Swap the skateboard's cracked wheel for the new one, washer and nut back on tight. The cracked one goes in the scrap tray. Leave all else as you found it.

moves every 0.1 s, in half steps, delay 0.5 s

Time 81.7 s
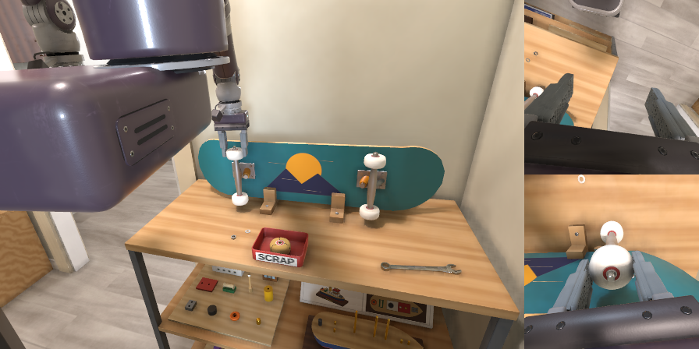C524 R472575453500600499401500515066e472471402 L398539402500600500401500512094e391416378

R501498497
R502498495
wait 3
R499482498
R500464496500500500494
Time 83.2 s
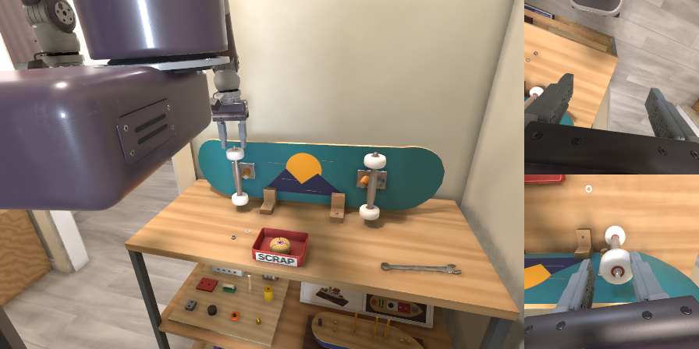C524 R473565443500600500401500514047e473455398 L398539402500600500401500512094e391416378

R513610473500496500500
R511612483500494500500
R511610490
R510602493502496499500
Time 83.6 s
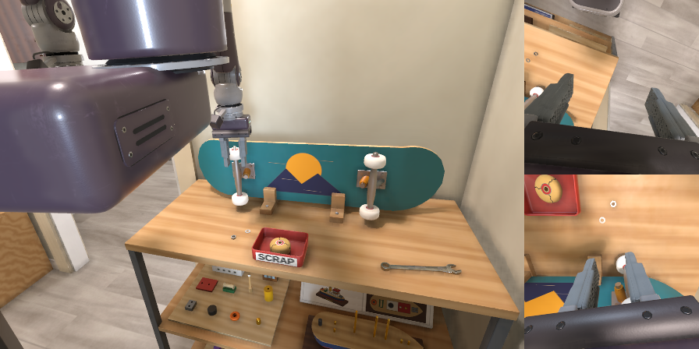C524 R475578425500600500401500511036e475458396 L398538402500600500401500512094e391416378

R508576498
R504550500
R503522501
hold
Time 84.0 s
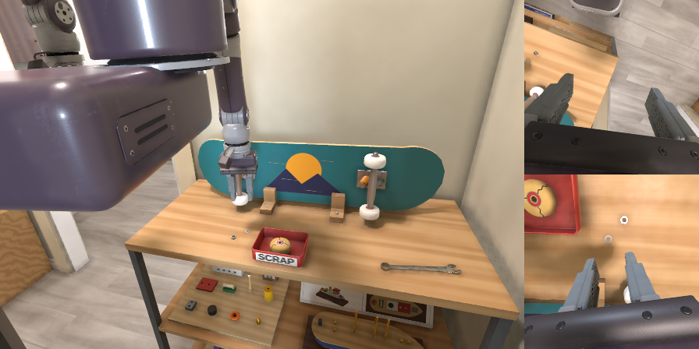C524 R478602421500600499400500508036e477479399 L398538402500600500401500512094e391416378

hold
hold
hold
hold
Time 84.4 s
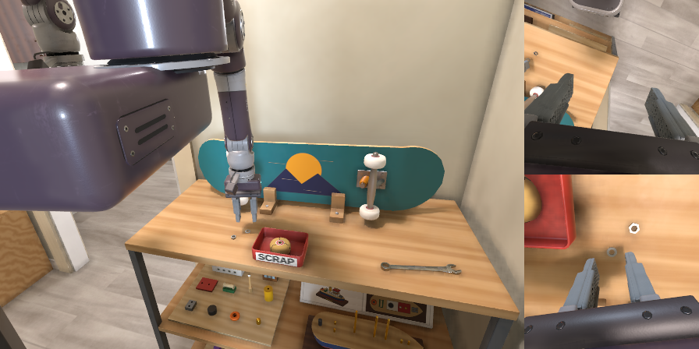C524 R479614421500600499400500506036e478491398 L398538402500600500401500512094e391416378

R498500501
hold
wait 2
R501508497500498500493
R500518496500498500486
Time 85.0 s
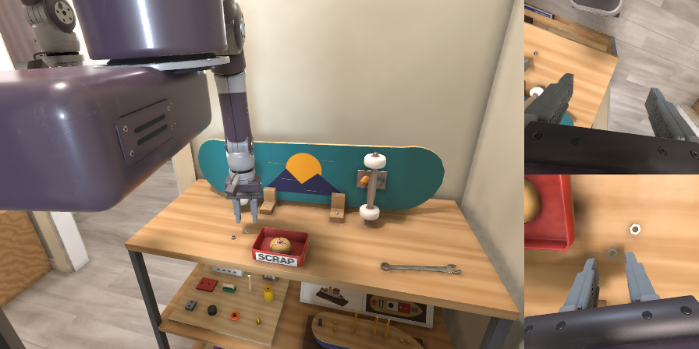C524 R479614422500600500400500506036e478491398 L398538402500600500401500512094e391416378

R500528496
R499532498
R499530498
R499522498
R499512498
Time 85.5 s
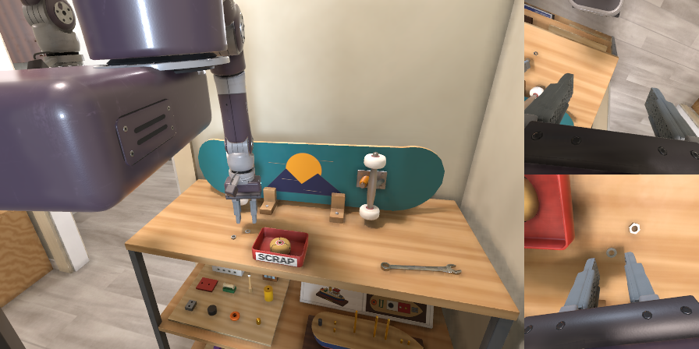C524 R479615421500600499400500506022e478494397 L398538402500600500401500512094e391416378

R499506498
hold
hold
hold
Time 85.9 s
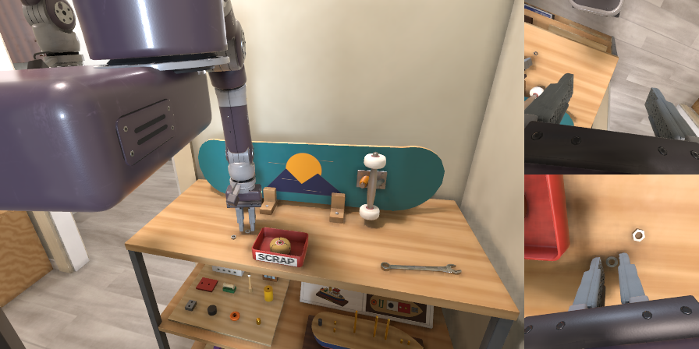C524 R479622421500600499400500506022e478500396 L398538402500600500401500512094e391416378

hold
R501500497500502500488
hold
R501500497500500500500
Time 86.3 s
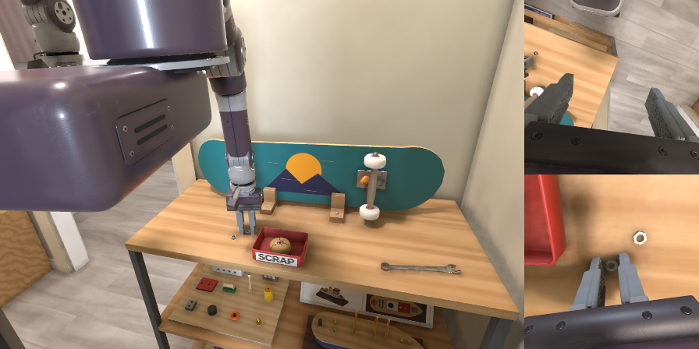C524 R479623421500600500400500506022e478501396 L398538402500600500401500512094e391416378

hold
R499500498500500500495
hold
hold
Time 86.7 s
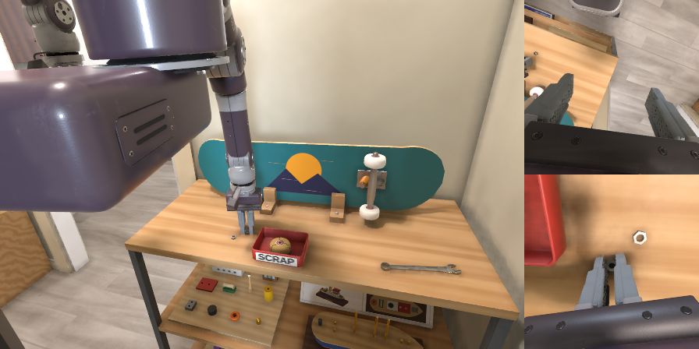C524 R479623421500600500400500506014e478501396 L398539402500600500401500512094e391416378

hold
R499484498
R500464500
R498434510
R497410515500502500500
R494392523
R493388526498502501500
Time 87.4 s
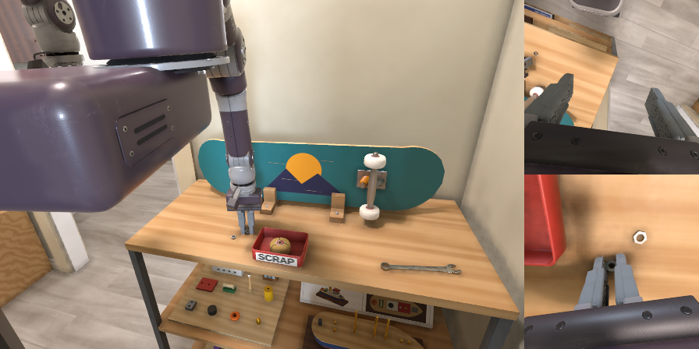C524 R479623421500600500400500506014e478500396 L398538402500600500401500512094e391416378

R492386529497504499500
R492386529497504499500
R493386530
R492386533498502501500
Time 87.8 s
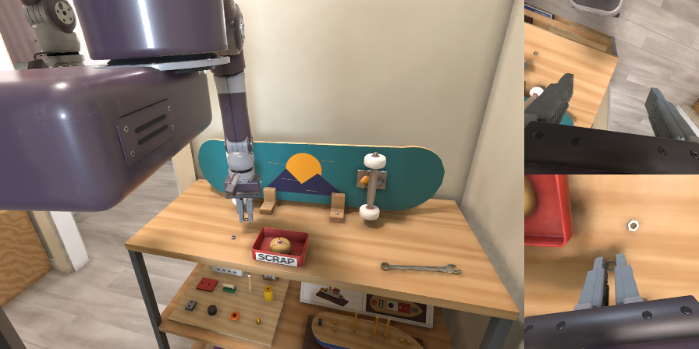C524 R479608424500600501400500507014e477483398 L398539402500600500401500512094e391416378

R490388541498504501500
R487396549498504501500
R484424569500504500500
R481456582500506500500
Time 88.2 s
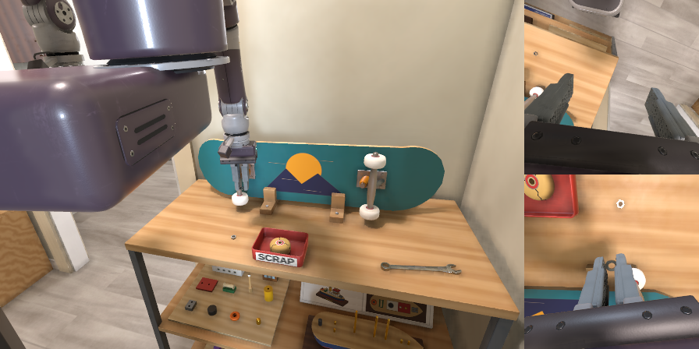C524 R477585430500600501400500509014e476463398 L398539402500600500401500512094e391416378

R483494572
R488520551500502500500
R495528525
R498522505
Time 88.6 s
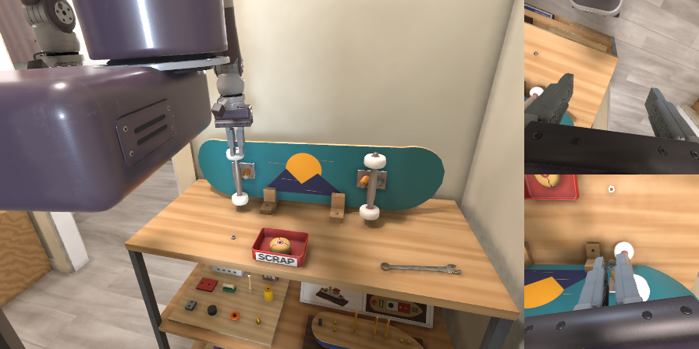C524 R475563439500600500401500511014e474451396 L398538402500600500401500512094e391416378

R499512498
hold
hold
hold
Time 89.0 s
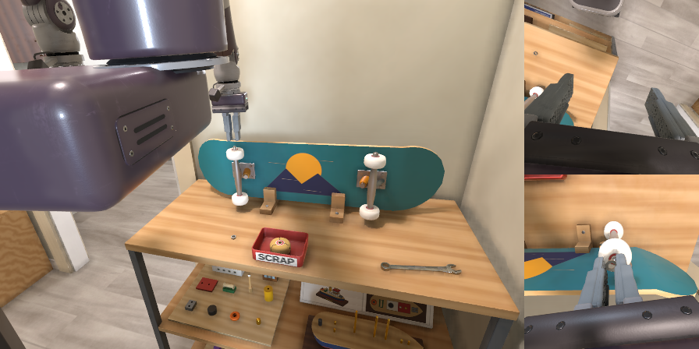C524 R472563452500600499401500514014e472461400 L398539402500600500401500512094e391416378

R501502497
R501506497
R501508497
R499510498
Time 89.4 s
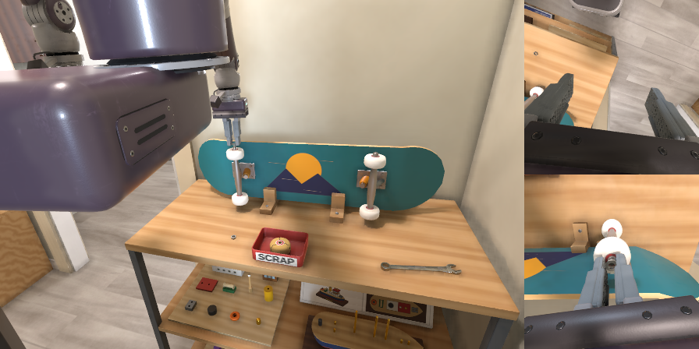C524 R472566453500600500401500514014e472463401 L398538402500600500401500512094e391416378

R499512498
R499512498
hold
hold
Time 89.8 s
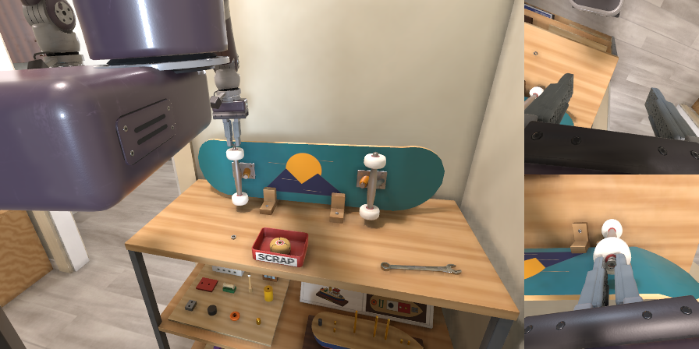C524 R472567453500600499401500514014e472464401 L398538402500600500401500512094e391416378

R501498497
hold
hold
hold
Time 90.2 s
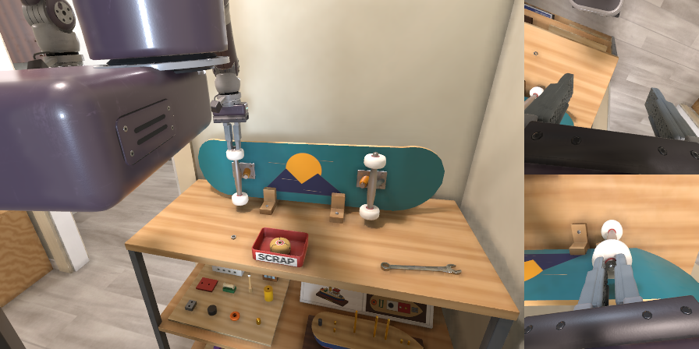C524 R472569453500600499401500514014e472466401 L398538402500600500401500512094e391416378

R499498498500500500510
R499498498500500500508
hold
hold
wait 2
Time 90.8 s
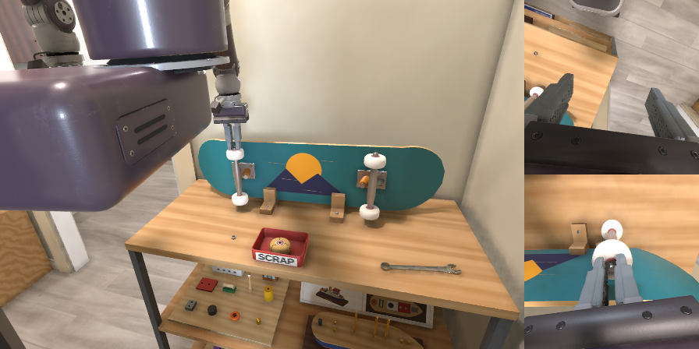C524 R472569453500600500401500514020e472466401 L398538402500600500401500512094e391416378

hold
hold
R500498496
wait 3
R501482497
R500468491500496500506
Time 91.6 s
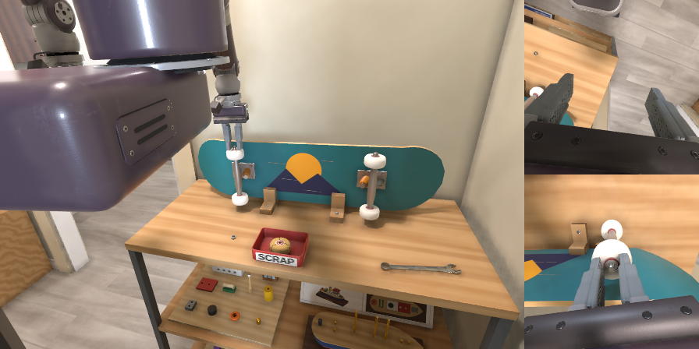C524 R472569453500600500401500514022e472466401 L398538402500600500401500512094e391416378

R499460462500480500500
R495466428500462500504
R493498412500446500500
R494538409500436500500
R495572420498436501500
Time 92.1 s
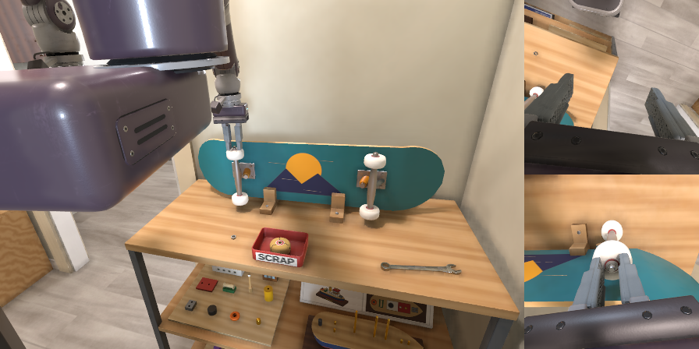C524 R472567453500600500401500514026e472463400 L398539402500600500401500512094e391416378

R496590435498440501500
R497598445498444501500
R497598450500446500500
R495600451500448500500
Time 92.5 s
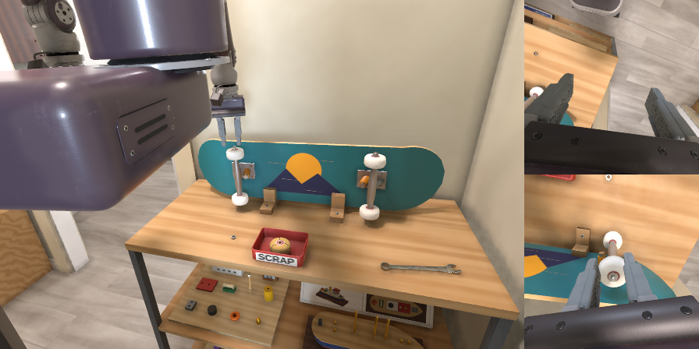C524 R471565439500600500401500484032e472452396 L398538401500600500401500512094e391416378

R496600453503448501500
R497598459503452501500
R499590462501458502500
R500568473500468500500
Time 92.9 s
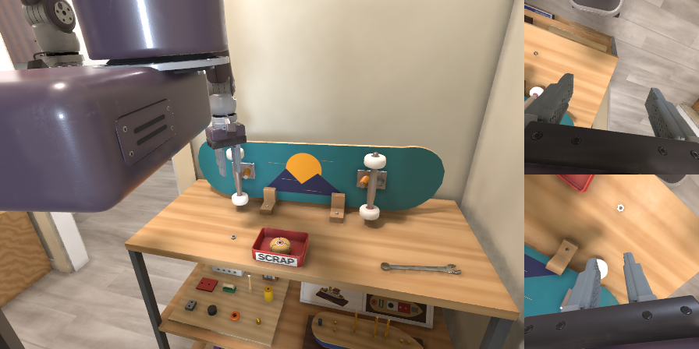C524 R470584426500600499417500444032e471465397 L398539402500600500401500512094e391416378

R501542484502478499500
R498520492
hold
hold
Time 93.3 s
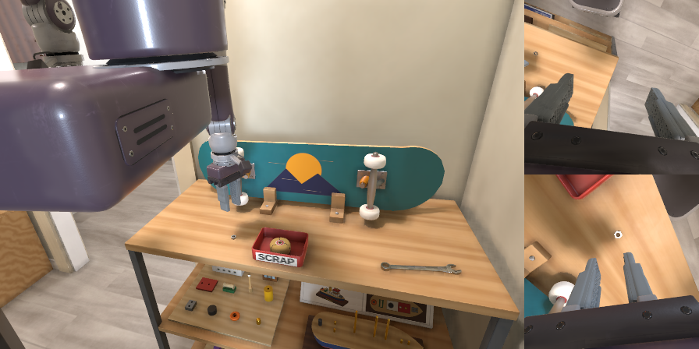C524 R469605417500600499443500418032e470483397 L398538402500600500401500512094e391416378

R501498497
R501500497500500500497
R501508497
R502520499500500500495
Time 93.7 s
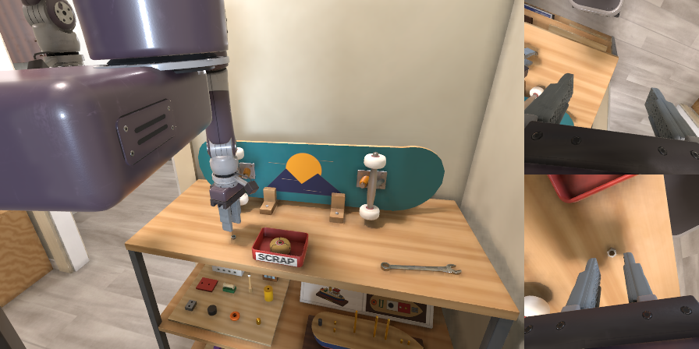C524 R469613414500600500454500411032e470489397 L398538402500600500401500512094e391416378

R502532499
R503536496500498500500
R501530497
R501522497
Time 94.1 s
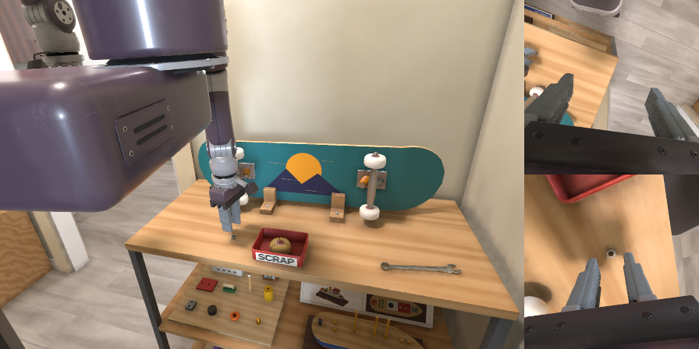C524 R469614414500600500454500411029e470489397 L398538402500600500401500512094e391416378

hold
R501502497
R500498500
hold
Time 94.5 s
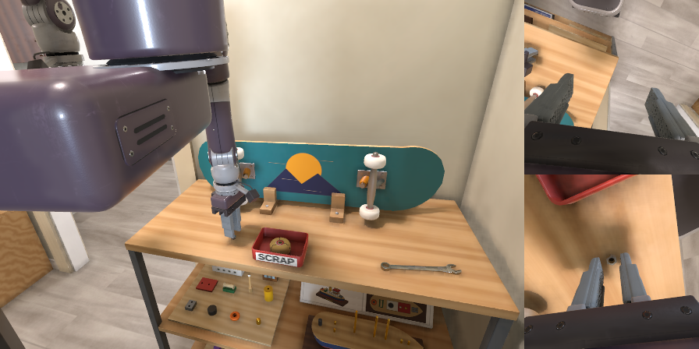C524 R470620414500600499455499411024e470497395 L398538402500600500401500512094e391416378

hold
hold
R499498498501500502484
hold
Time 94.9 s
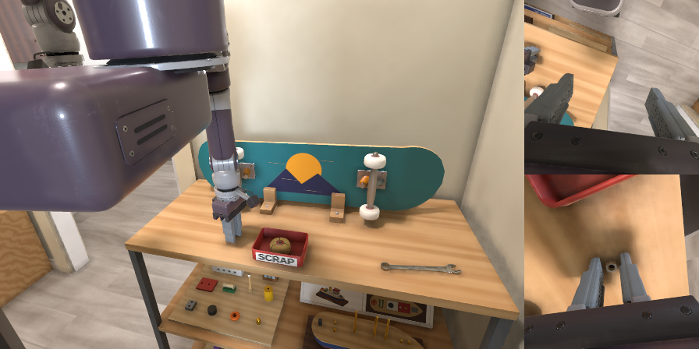C524 R470623414500600499455500411024e470498395 L398538402500600500401500512094e391416378

hold
hold
hold
R501498497500500500490
hold
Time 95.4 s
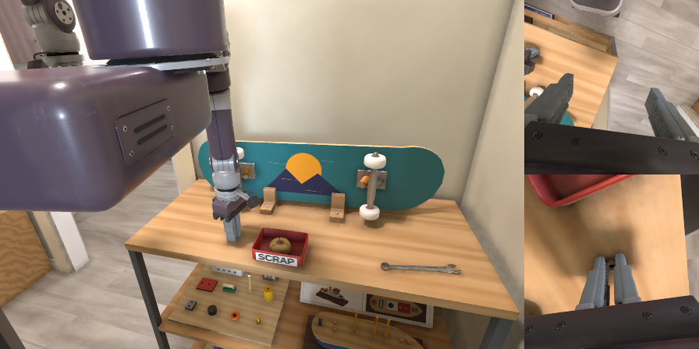C524 R470623414500600500455500411012e471498395 L398538402500600500401500512094e391416378

hold
hold
R500484500502498499500
R499464503502494499500
R499434512500478500500
